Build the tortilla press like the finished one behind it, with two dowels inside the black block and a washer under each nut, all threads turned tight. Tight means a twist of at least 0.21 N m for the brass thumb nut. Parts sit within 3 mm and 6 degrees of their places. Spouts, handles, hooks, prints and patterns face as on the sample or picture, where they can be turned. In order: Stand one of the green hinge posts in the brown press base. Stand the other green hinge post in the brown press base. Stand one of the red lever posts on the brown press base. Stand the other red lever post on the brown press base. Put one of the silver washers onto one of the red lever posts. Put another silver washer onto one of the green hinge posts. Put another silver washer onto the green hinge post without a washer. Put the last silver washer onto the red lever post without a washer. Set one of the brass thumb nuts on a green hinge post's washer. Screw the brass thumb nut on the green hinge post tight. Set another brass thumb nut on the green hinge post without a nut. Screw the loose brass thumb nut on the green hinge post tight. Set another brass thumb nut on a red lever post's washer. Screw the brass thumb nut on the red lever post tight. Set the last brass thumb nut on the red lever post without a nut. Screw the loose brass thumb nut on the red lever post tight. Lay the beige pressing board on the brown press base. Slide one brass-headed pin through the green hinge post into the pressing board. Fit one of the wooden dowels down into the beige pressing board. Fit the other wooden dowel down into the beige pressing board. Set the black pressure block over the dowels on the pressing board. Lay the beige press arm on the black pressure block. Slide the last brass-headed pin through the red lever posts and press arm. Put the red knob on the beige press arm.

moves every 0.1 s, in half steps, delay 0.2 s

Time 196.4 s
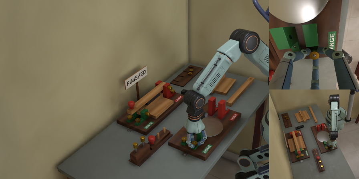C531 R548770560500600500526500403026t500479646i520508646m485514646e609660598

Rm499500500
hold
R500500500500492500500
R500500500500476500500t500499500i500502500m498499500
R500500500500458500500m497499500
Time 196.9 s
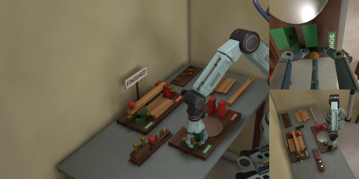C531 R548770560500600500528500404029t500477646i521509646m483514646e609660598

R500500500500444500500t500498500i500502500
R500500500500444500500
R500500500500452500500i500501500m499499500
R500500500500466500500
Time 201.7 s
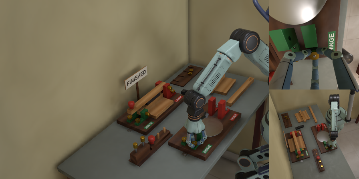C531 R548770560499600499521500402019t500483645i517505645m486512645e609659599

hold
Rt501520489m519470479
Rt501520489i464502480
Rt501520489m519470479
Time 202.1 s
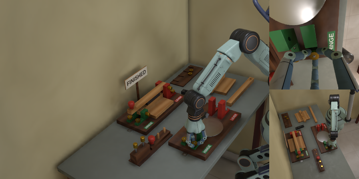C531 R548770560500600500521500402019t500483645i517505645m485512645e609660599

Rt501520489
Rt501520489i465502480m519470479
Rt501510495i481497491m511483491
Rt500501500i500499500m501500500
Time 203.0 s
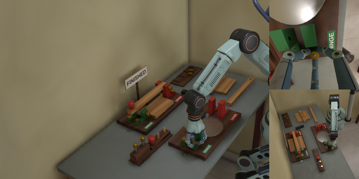C531 R548770560499600499521500402026t500480646i520506646m483513646e609660599

Ri499501500
R500500500500490500500i499501499
R500500500500474500500
R500500500500456500500
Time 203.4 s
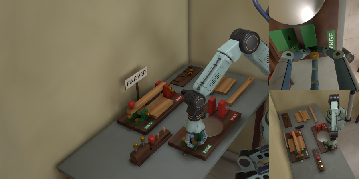C531 R548770560499600499523500403027t500479646i520508646m482513646e609660599

R500500500500440500500
R500500500500438500500
R500500500500448500500
R500500500500464500500
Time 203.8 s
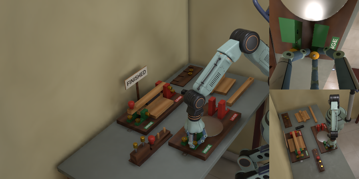C531 R548770560499600499560500420027t500479646i520508645m482513646e609660599

R500500500500484500500
hold
hold
Rt500503501i497501502m501496501
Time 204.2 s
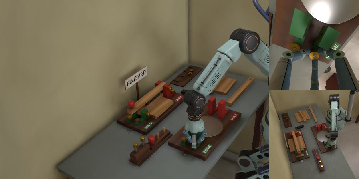C531 R548770560499600499572500431027t500479646i520508645m482513646e609660599

hold
Rt500503501i497501501m502497501
Rt500501500m501499500
Rt500509496i488493494m512493494
R500502500t500518490i477487485m523487485
Rt500524486i471483479m529483479
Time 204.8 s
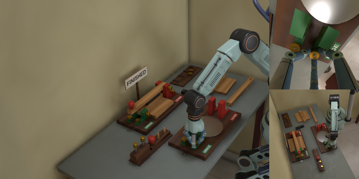C531 R548770560499600499572500431024t500481647i518510647m482511647e609660599

R500500500500506500500
R500498500500510500500m528485481
R500498500500510500500t500522488
R500500500500510500500
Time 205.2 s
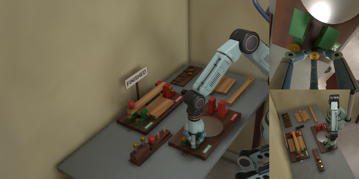C531 R548770560499600500570500429020t500483646i517508646m484509645e609660598

R502498501500512500500t500519489i474486482m524486484
R502498501500512500500t500521489i472486482m525485483
R502500501500512500500t500522488i470485480m526484482
R502498501500512500500
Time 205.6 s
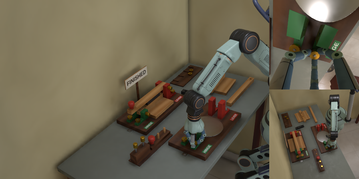C531 R548770560499600500564500423020t500483646i518507646m485510645e609660598

R502498501500512500500i470486480m525483482
R502500501500512500500
R502500501500512500500
R502498501500512500500i468488479m523482482
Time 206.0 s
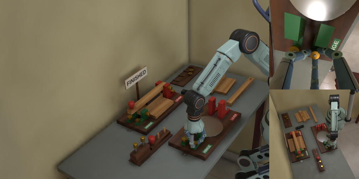C531 R548770560499600500557500418020t500483646i519506646m487511645e609660598

R503498499500512500500
R503500499500512500500m522480482
R503498499498512499500
R503498499498512499500
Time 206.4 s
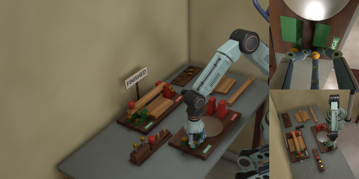C531 R548770560499600500550500413020t500483646i519506646m487512645e609660598

R502500501500512500500i468491480m522479482
R501498498500512500500
R501498498500512500500t501520489i471494483m519479484
R500498500500512500500t501521488i470494482m521478483
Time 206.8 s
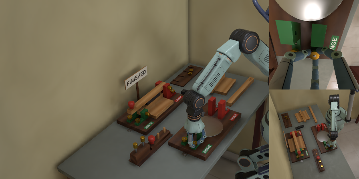C531 R548770560500600500542500409019t500483646i517504645m486512645e609660599

R498498499500512500500t501522487i468494481m522476481
R498498499500512500500t501522487
R498498499499512502500t501522488i468495481m521475481
R498498499499512502500
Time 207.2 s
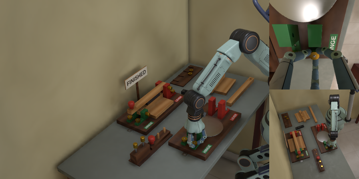C531 R548770560500600500534500406019t500483645i517504645m487513645e609660598

R498498499500512500500t501522488i467497481m520473481
R498498499500512500500
R498498499500512500500
R498498499500512500500t501521488i467499481m519471481
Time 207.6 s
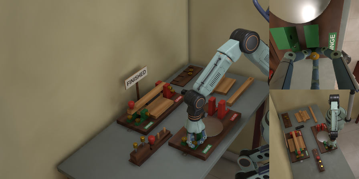C531 R548770560499600499527500404019t500483645i517503645m487513645e609660599

hold
R497498498500504500500t501521488i466500481m519470480
hold
Rt501521488i466501481m518469480
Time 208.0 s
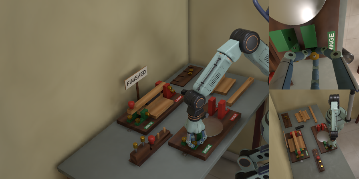C531 R548770560500600500521500402019t500483645i517503645m487513645e609660599

Rt501522488i466502481
Rt501522487m518468479
Rt501522487i465503481
Rt501521487m518468479
Rt501517491i472501486m517475484
Rt500506498i491499497m506493497
Rt500499500i501500500m500501500
Rt500497500i502502500m497502500
Rt500495500i503504500m495502500
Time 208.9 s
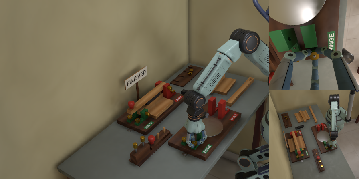C531 R548770560499600500521500402021t500482646i518502645m486513646e609660599

Rt500494500i504507500m493501500
Ri504508501m495499501
Ri501508501m496499501
R502496501t500499501i500505501
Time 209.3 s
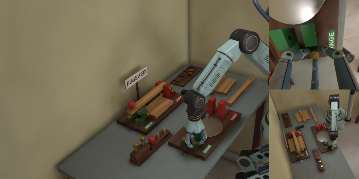C531 R548770560499600499520500402032t500476646i523507646m480515646e609660598

R502476501i499502500m499499500
R501450503
R501430517500502500500
R504422538500504500500
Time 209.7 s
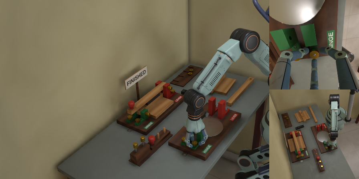C531 R548766560499600499520500402036t500475647i523513647m478513647e611657600

R508442574500510500500t500499500
R512470605500516500500
R513494617501522498500
R514506623501526498500
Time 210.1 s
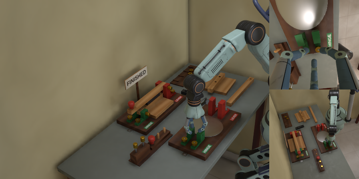C531 R549753572499600499515499401036t500474647i523513646m478513647e620650609

R514512623501530498500
R515512621500532500500
R514512623500536500500
R513510625503538499500
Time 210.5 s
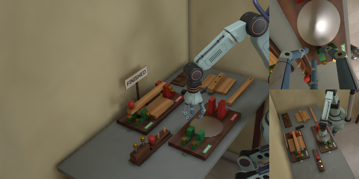C531 R552754599499600499494499400036t500474647i523513646m478513647e625646619

R513510622503538499500
R514512620503540499500
R513512622501542498500
R512512619501544498500
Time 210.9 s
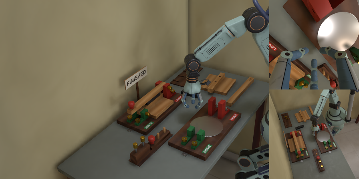C531 R555757627499600499465499406036t500474647i523513646m478513647e627646626

R513512622503544499500
R513512622503544499500
R513512622502544501500
R513512622502544501500
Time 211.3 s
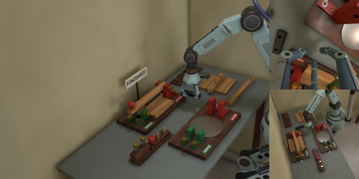C531 R558759654500600499436499423036t500474647i523513646m478513647e625648634

R514512620503542499500
R513512622503542499500
R513512622503540499500
R513512622501538498500
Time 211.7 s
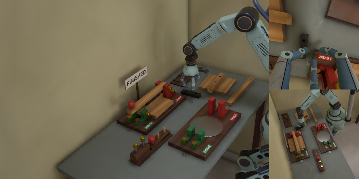C531 R560762681499600499414499448036t500474647i523513646m478513647e622653645

R513512622500536500500
R514512623502534501500
R514512620503532499500
R512512615503528499500
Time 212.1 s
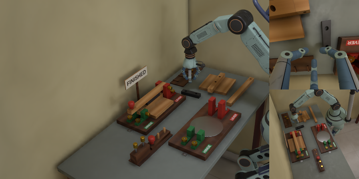C531 R563764709500600499403499475036t500474647i523513646m478513647e619662659

R511510606502522501500
R509510594502518501500
R509510579502514501500
R507514564502510501500
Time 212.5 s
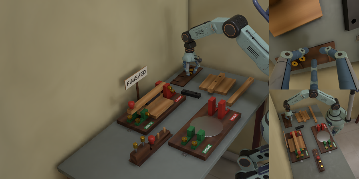C531 R565766733500600499400499494036t500474647i523513646m478513647e617674673

R504522543
R502530523
R501522510501502498500
hold
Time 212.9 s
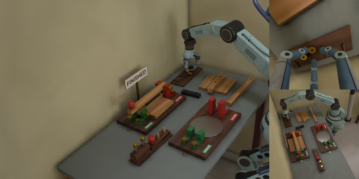C531 R567771745499600499400499501036t500474647i523513646m478513647e617683680

R500502500502500501500
hold
hold
hold
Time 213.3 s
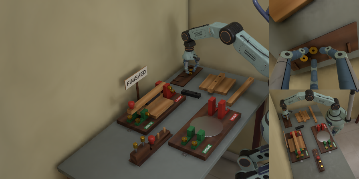C531 R567773746499600500400499501036t500474647i523513646m478513647e616684680

hold
R504514498
R507526497
R504526498
R500520500
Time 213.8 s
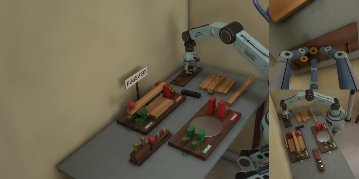C531 R567775746499600500400499501036t500474647i523513646m478513647e616684680

R500512500
R500504500
hold
hold
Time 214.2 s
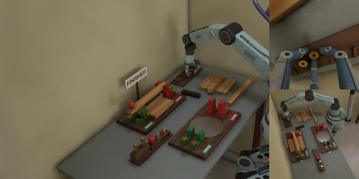C531 R567778746499600500400499501036t500474647i523513646m478513647e616685680

Rt500506500i496498500m504498500
hold
Rt500506500i496498500m504498500
Rt500506500i496498500m504497500
Rt500506500i496498500m504497500
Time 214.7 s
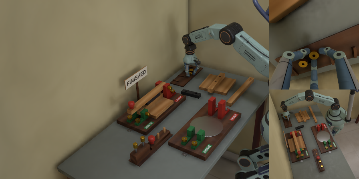C531 R567778746499600500400499501027t500479647i519511646m481511647e616685680

Rt500501499i496498500m500499500
Rt500504498i497498498m504497498
Rt500509495i491495495m511494494
Rt500514494i486492492m517491491
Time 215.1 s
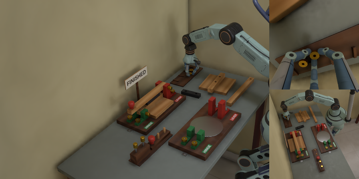C531 R567778746499600500400499501023t500481647i517510647m482510647e616685680

Rt500514494i485491492m518490491
R500490496m517489491
R502474489
R507468471500502500500i484492492
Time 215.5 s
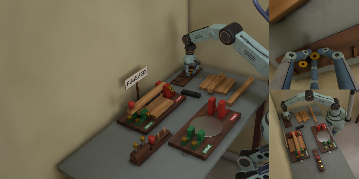C531 R568778745499600500400499501021t500484646i517509646m484511646e616684680

R513474442498508499500
R517480414498512499500
R519482391500516500500
R523482382500522500500
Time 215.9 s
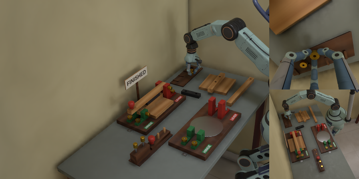C531 R570772734499600500400499506020t500483646i516509646m483511646e618672672

R524482380498524499500
R525482379498528499500
R525484379498530499500
R525484379498530499500
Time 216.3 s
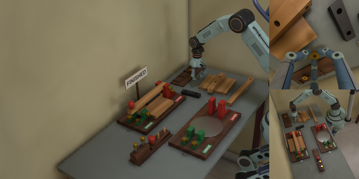C531 R576768707499600501403499525020t500483646i516509646m483510646e624656655

R525484379498532499500
R524482380498532499500i484493492m516488490
R522482379498530499500
R523484382498528499500
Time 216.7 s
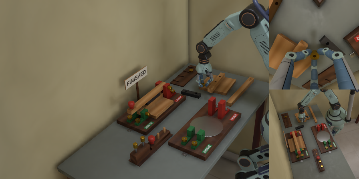C531 R582765680499600501412499547020t500483646i516509646m483510646e633645639

R524484385497526501500
R520484390497522501500
R518486400498518499500
R516490415497514498500
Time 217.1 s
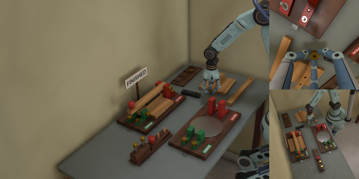C531 R587762655499600501422498563020t500483646i516510646m483510646e644639628

R513494428496510500500
R508504446498506499500
R504518464
R502522482
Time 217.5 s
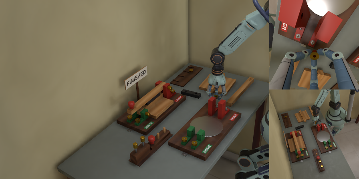C531 R591761639499600500428499569020t500483646i516510646m483510646e650637624

R502514494
R500506500
hold
Rm517490491
